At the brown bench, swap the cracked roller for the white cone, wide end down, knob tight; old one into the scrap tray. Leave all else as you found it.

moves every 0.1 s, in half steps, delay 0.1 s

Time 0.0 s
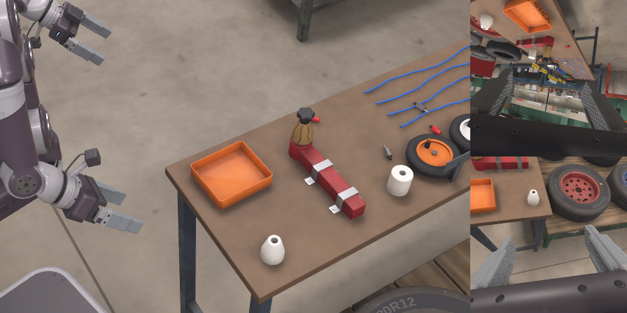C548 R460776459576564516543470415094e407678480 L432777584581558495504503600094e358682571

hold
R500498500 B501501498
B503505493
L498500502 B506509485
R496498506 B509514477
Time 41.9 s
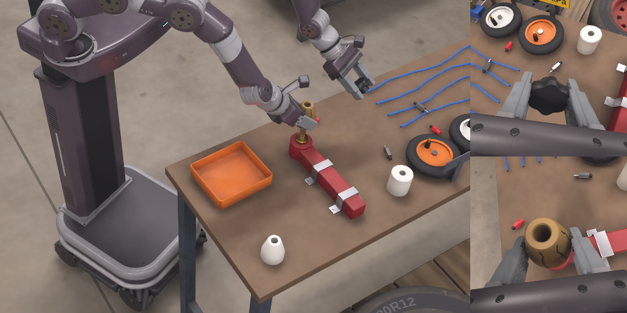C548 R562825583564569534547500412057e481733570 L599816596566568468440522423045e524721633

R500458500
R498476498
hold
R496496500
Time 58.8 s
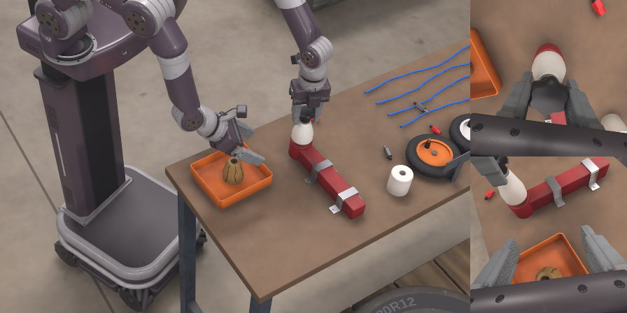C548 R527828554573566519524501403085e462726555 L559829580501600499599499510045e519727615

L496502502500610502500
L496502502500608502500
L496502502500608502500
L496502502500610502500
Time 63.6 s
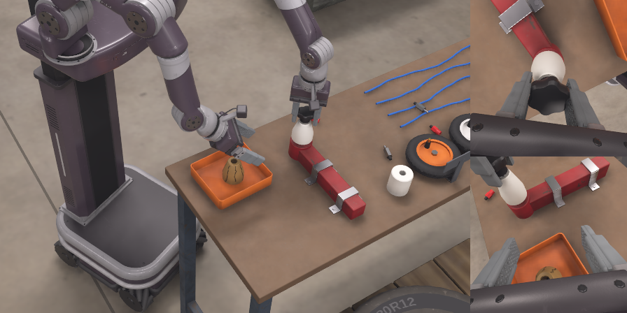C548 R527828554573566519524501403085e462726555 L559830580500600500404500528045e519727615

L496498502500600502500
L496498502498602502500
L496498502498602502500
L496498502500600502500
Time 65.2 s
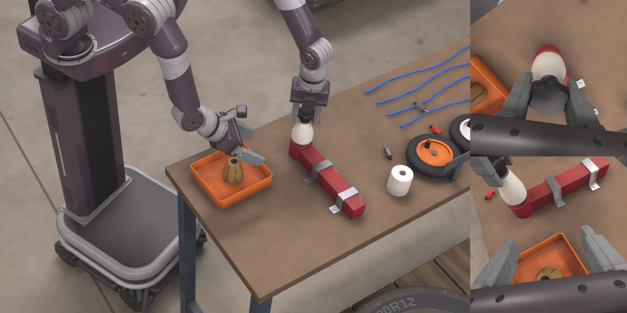C548 R528828554573566519524501403085e462726555 L559830580501600501598499478045e518727615

L496498502498602504500
L496498502498602504500
L496498502500600504500
L496498502500600502500
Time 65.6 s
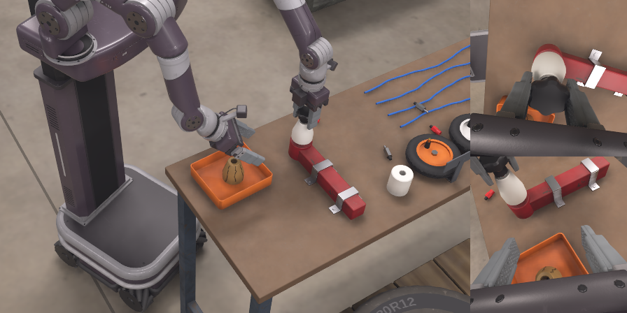C548 R527828554573566519524501403085e462726555 L559830580501600500554499416045e518727615

L496498502500602504500
L496498502500598504500
L496498502500574502500
L496498502500550502500
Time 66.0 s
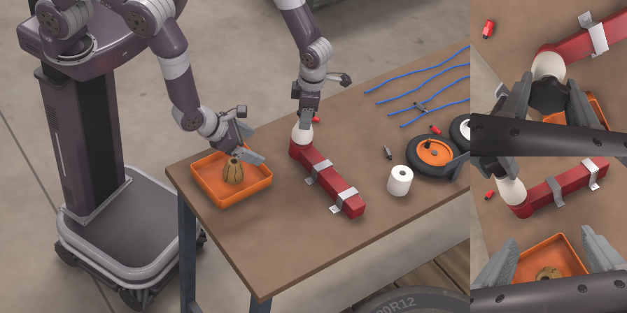C548 R528828554573566519524501403085e462726555 L559830580501600500482500402045e518727615

L496498502500526502500
hold
hold
L496498502502482502513
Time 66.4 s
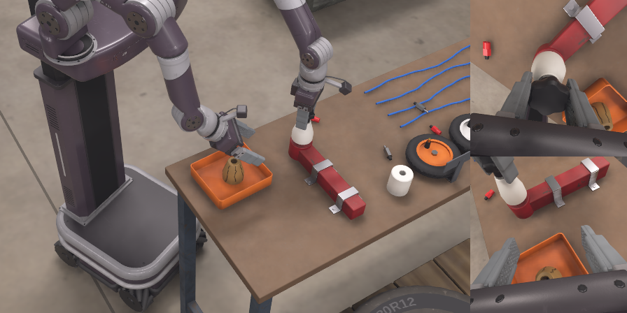C548 R528828554573566519524501403085e462726555 L559830580501600499459500409045e518727615

L496498502502460502500
L498496502500430500500
L500496502500404500500
L498498500502394500500
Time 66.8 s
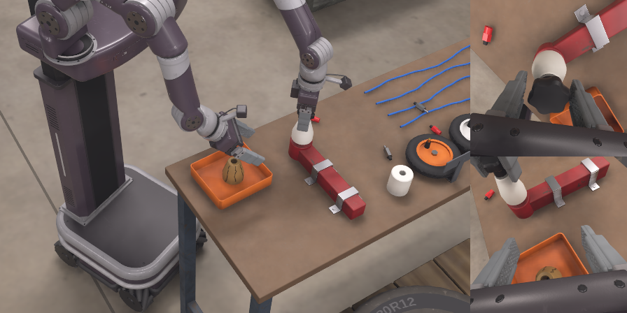C548 R527828554573566519524501403085e462726555 L558830580500600500489500401058e518727615

L498498500502392500500
L498498502502392500500
L498498502500390500500
L498498500500390498500
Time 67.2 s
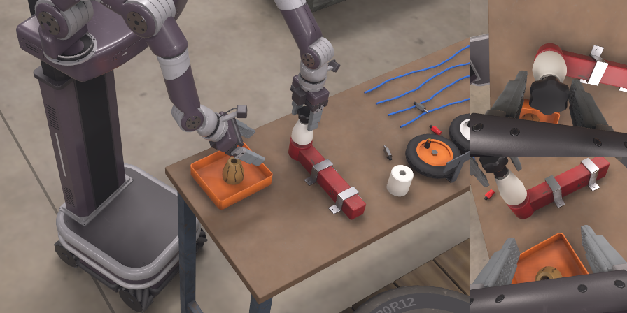C548 R527828554573566519524501403085e462726555 L558830580500600500565500424058e519728615

L498498500502392498500
L498498502502392500500
L498498502500390500500
L498498502500390500500
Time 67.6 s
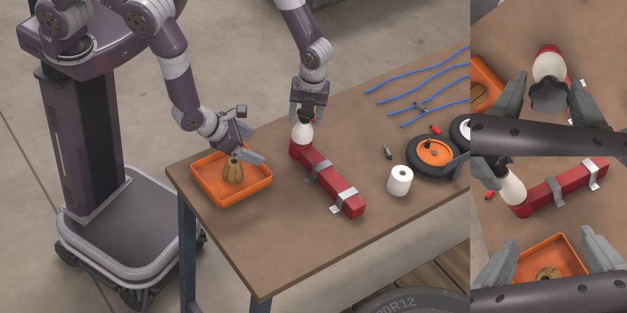C548 R527828554573566519524501403085e462726555 L558830580500600500600500497058e519728615

L498498502500392500500
L498498500502390500500
L498498500502390500500
L498498500500392498500
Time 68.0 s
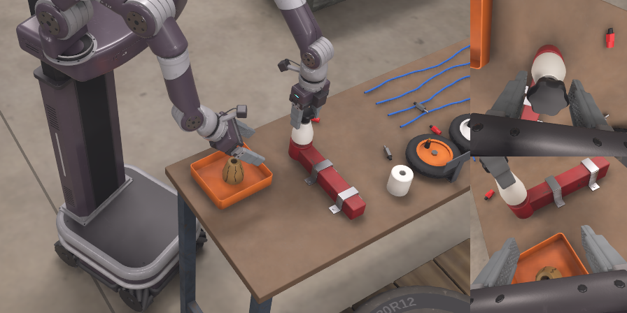C548 R527828554573566519524501403085e462726555 L558830580500600500569500572058e519728615

L498498502500392498500
L498498502500390500500
L498498502500390500500
L498498500502392500500
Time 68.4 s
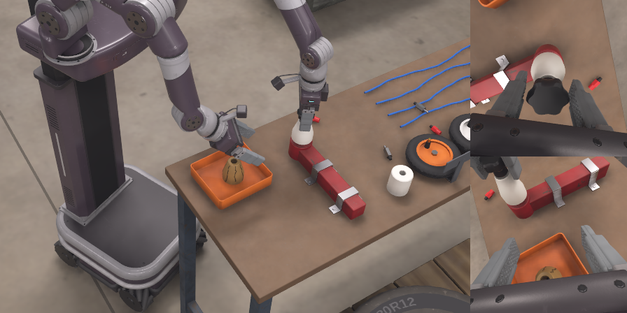C548 R527828554573566519524501403085e462726555 L558830580500600500493500600058e519727615

L498498500502390500500
L498498502500390498500
L498498502500392498500
L498498502500392500500
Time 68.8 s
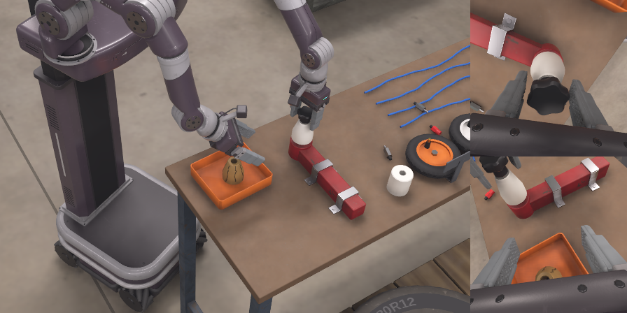C548 R528828554573566519524501403085e462726555 L558830580500600500421500562058e519727615

L498498500500396500500
L500498500502420498500
L498498500502450498460
L498498502500492500460
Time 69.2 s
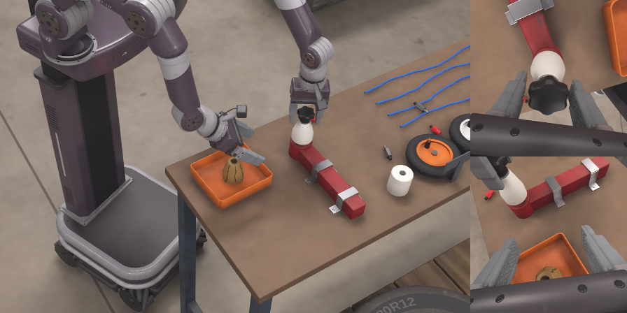C548 R527828554573566519524501403085e462726555 L559830580500600500400500493058e519728615

L498498502498530500460
L496498502498568500490
L496498502500598502490
L496498502498610502490
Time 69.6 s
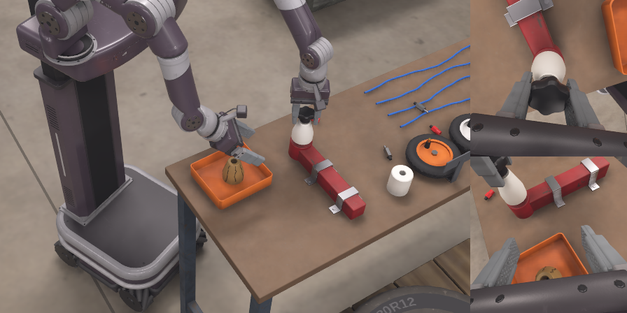C548 R528828554573566519524501403085e462726555 L559830580501600500401501510045e518727615

L496498502498610502500
L496498502498608502500
L496498502498608502500
L496498502500610502500
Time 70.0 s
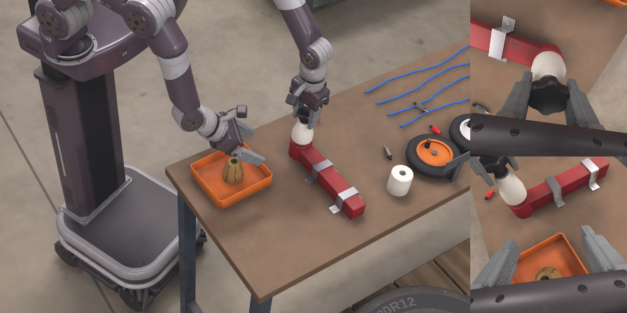C548 R528828554573566519524501403085e462726555 L559830580501600500441501580045e518727615

L496498502500610504500
L496498502500610504500
L496498502500610502500
L496498502500610502500
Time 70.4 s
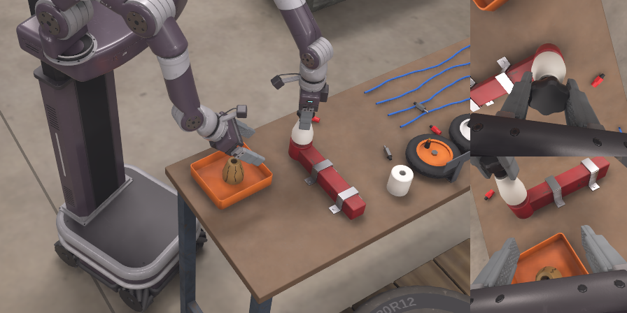C548 R527828554573566519524501403085e462726555 L559830580501600499520500598045e518727615

L496498502500608502500
L496498502500608502500
L496498502500608502500
L496498502500610502500
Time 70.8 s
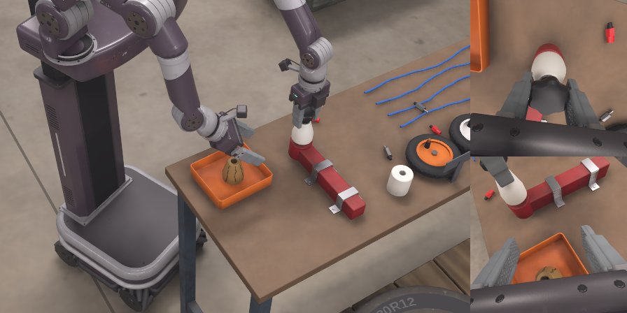C548 R528828554573566519524501403085e462726555 L559830580501600500586500551045e518727615

L496498502500610502500
L496498502500608502500
L496498502500610502500
L496498502500610502500
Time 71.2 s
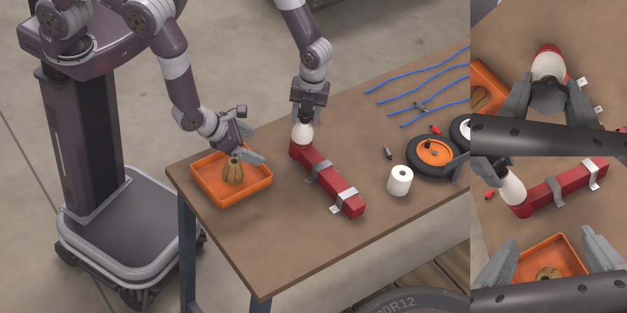C548 R528828554573566519524501403085e462726555 L559830580501600500596499471045e518727615

L496498502500608502500
L496498502500608502500
L496498502500608502500
L496498502500610502500
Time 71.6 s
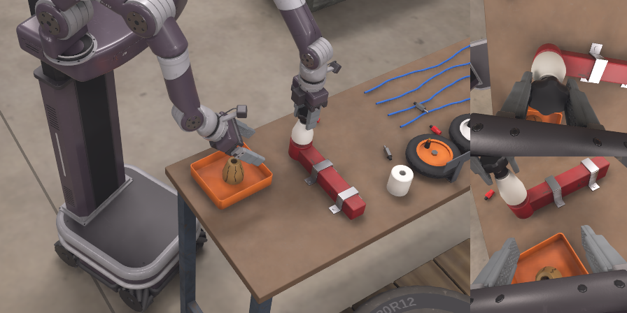C548 R528828554573566519524501403085e462726555 L559830580501600500543499409045e518727615

L496498502500604502500
L496498502500582502500
L496498502500552502500
L496498502502526502500
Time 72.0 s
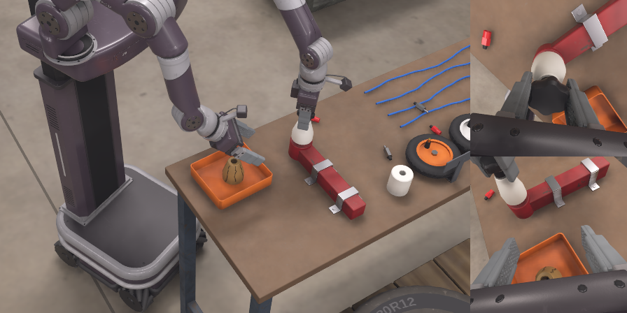C548 R528828554573566519524501403085e462726555 L559830580501600499470500405045e518727615

hold
hold
L496498502502482502513
L496498502502460502500
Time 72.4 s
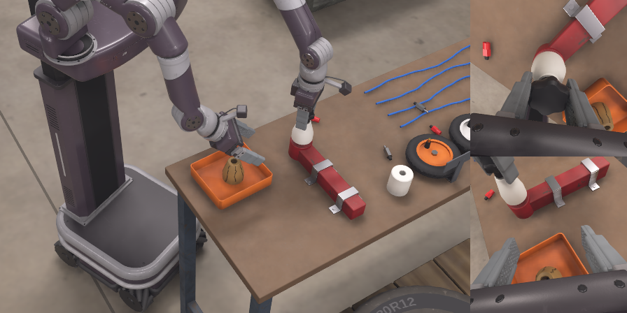C548 R528828554573566519524501403085e462726555 L559830580501600499459500409045e518728615

L498496502502430500500
L500498502502404500500
L500498500500392500500
L498498500500390498500
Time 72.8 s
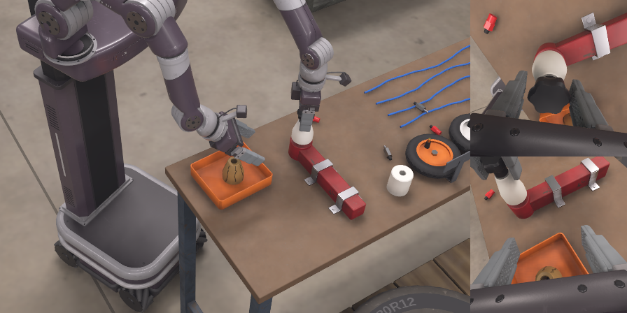C548 R527828554573566519524501403085e462726555 L558830580500600500508500400058e519728615

L498496502502390498500
L498498502502390500500
L498498502500390500500
L498498502500390500500
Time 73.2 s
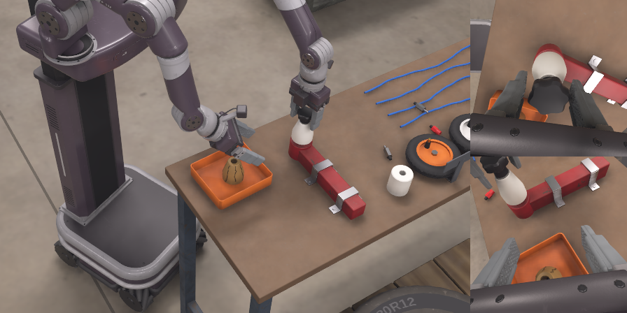C548 R527828554573566519524501403085e462726555 L559830580500600500579500439058e519728615

L498498500502390500500
L498498500502392500500
L498498500500392500500
L498498502500390498500
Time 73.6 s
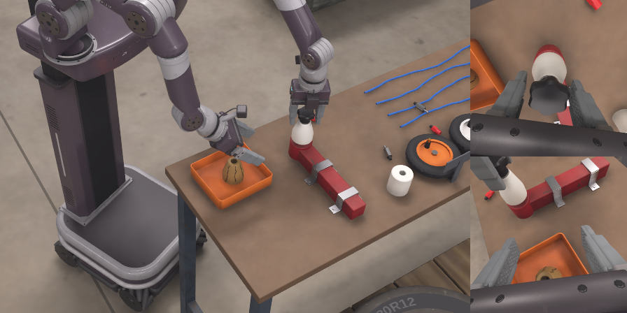C548 R527828554573566519524501403085e462726555 L558830580500600500598500518058e519728615

L498498502502390500500
L498498502502390500500
L498498502500390500500
L498498500500390498500
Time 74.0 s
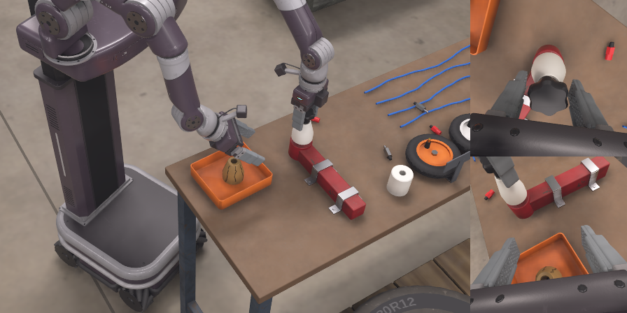C548 R527828554573566519524501403085e462726555 L559830580500600500553500585058e519728615

L498498500502392498500
L498498502500392500500
L498498502500390500500
L498498502500390500500
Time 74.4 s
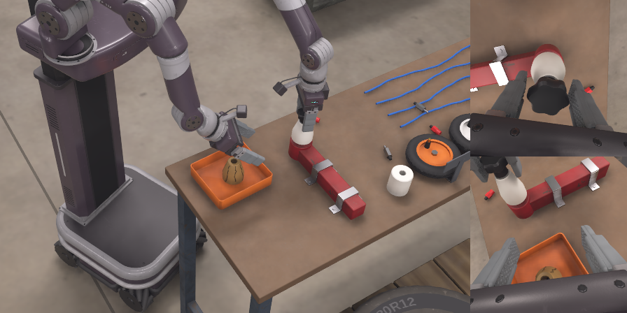C548 R527828554573566519524501403085e462726555 L559830580500600500473500596058e519728615

L498498500500392498500
L498498500502392498500
L498498500502392500500
L498498502500394500500
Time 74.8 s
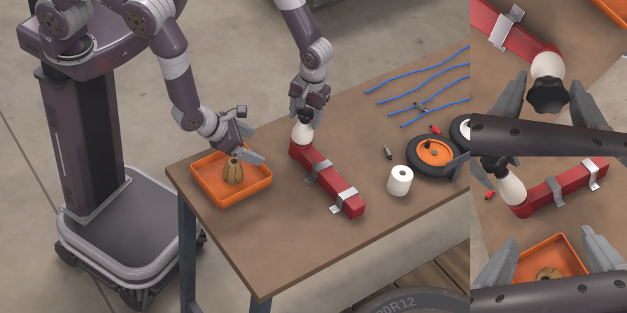C548 R527828554573566519524501403085e462726555 L559830580500600500411500545058e518728615

L498498502500418500500
L498498502500450500460
L498498500500492498460
L498498500500530498460
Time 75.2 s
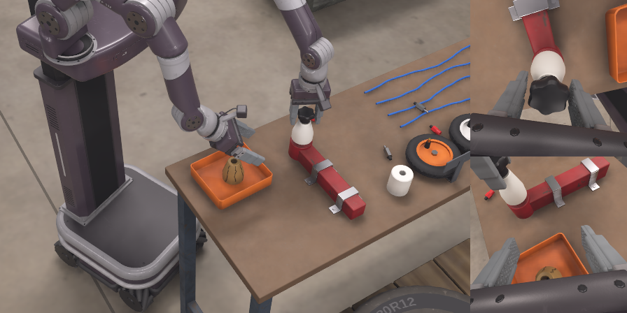C548 R527828554573566519524501403085e462726555 L559830580500600500401500485046e519728615

L498498500500568500490
L498498500500598500490
L498498500498608500490
L496498500498610500500
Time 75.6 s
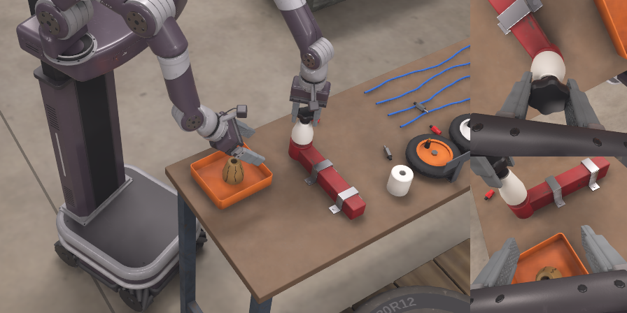C548 R528828554573566519524501403085e462726555 L559830580500600500405500531045e519728615

L496498500498610500500
L496498502498610502500
L496498502500610502500
L496498502500608500500
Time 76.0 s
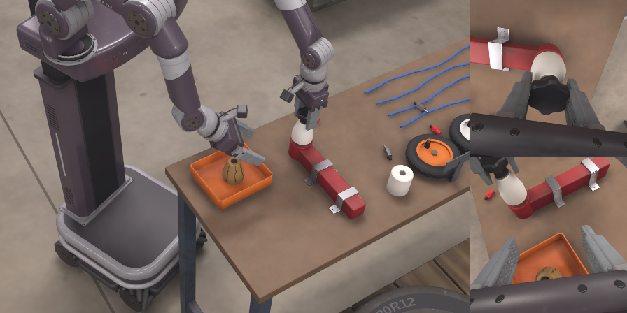C548 R528828554573566519524501403085e462726555 L559830580500600500459500591045e519728615

L496498502498608500500
L496498502500610502500
L496498502500610502500
L496498502498610502500
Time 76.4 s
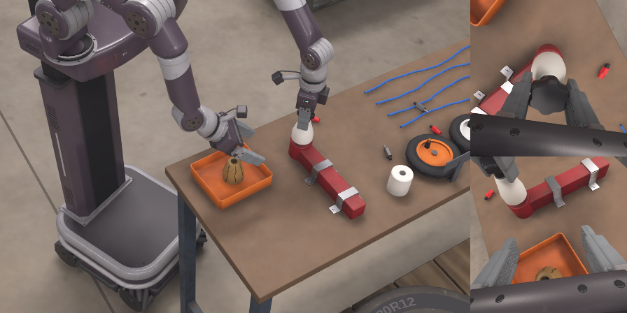C548 R528828554573566519524501403085e462726555 L559830580500600500540500592045e519728615

L496498502498608502500
L496498502498608502500
L496498502498610502500
L496498502498610502500
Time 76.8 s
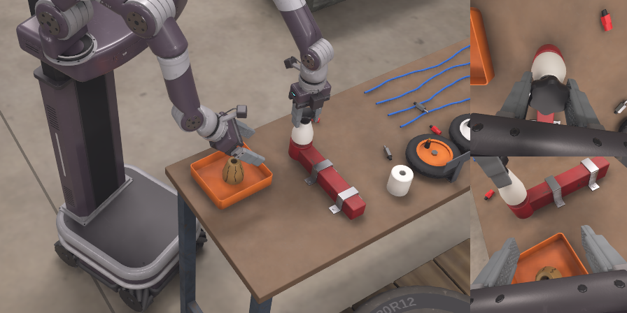C548 R527828554573566519524501403085e462726555 L559830580500600501595500532045e518728615

L496498502498608502500
L496498502498610502500
L496498502498610504500
L496498502498610504500
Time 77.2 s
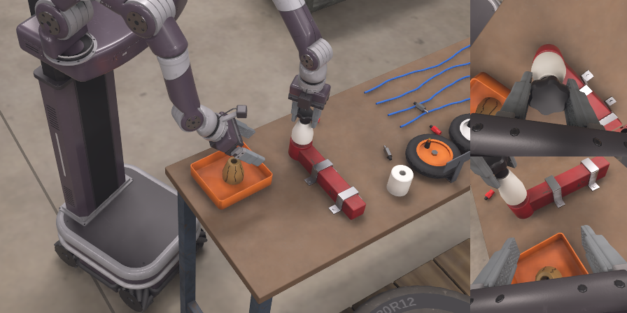C548 R527828554573566519524501403085e462726555 L559830580501600501588499452045e518728615

L496498502500610504500
L498498502500610504500
L498498502500608504500
L498498502500604502500
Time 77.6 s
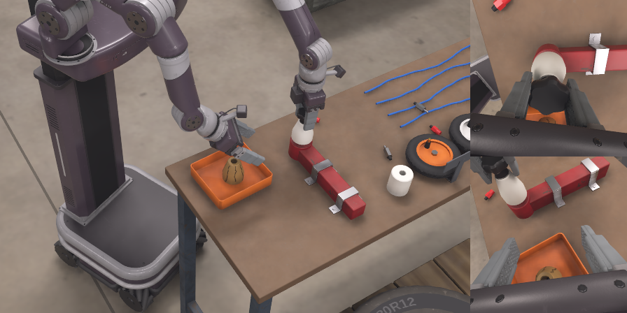C548 R527828554573566519524501403085e462726555 L559831580501600500523499403045e518728615

L498498502500580502500
L498498502502552502500
L498498502502526502500
hold
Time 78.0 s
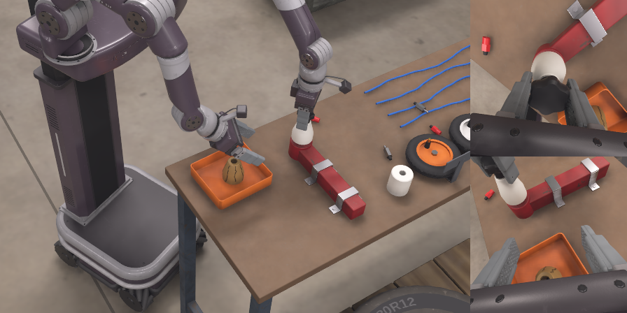C548 R527828554573566519524501403085e462726555 L559831580501600499463500407045e518728615

hold
L498498502502482502513
L498498502502460502500
L498498502502432500500
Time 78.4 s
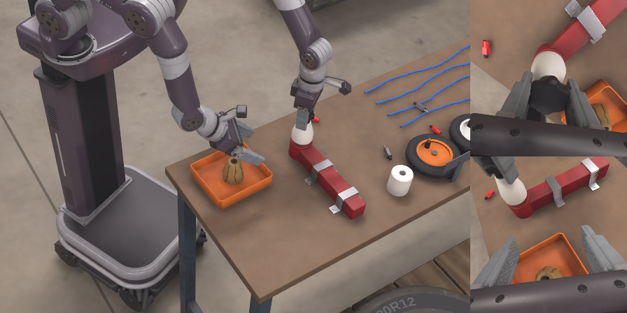C548 R527828554573566519524501403085e462726555 L559831580501600499465500406056e518728615

L496498502502410500500
L496498502502398500500
L498498502500396500500
L498498500500398500500
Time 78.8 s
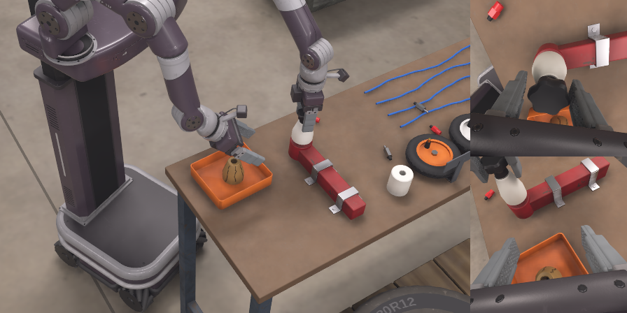C548 R527828554573566519524501403085e462726555 L558831580500600500527500404058e518728615

L498498502502396500500
L498498502502396500500
L498498500502396498500
L498498500502396498500
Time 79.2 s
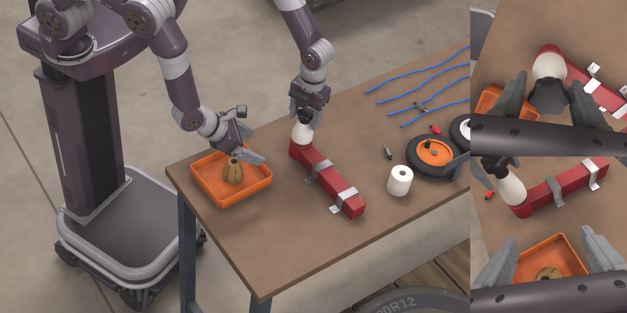C548 R527828554573566519524501403085e462726555 L558831580500600500587500451058e519728615

L498498502500396500500
L498498502500398500500
L498498502500396500500
L498498500500396500500
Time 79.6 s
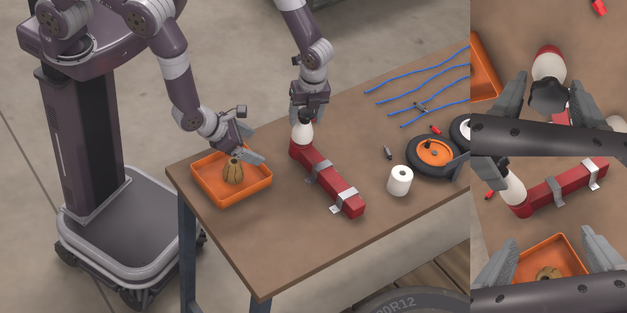C548 R527828554573566519524501403085e462726555 L559831580500600500596500528058e519728615

L498498500502396500500
L498498502502398500500
L498498502500396498500
L498496500500396498500
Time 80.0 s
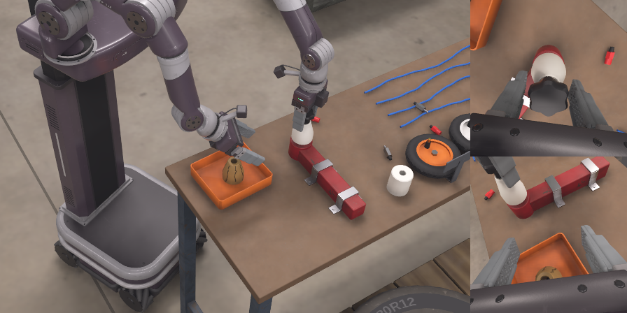C548 R527828554573566519524501403085e462726555 L558831580499600500548500588058e519728615

L498498500502396500500
L498498502502396500500
L498498502500400500500
L498498500500424498500
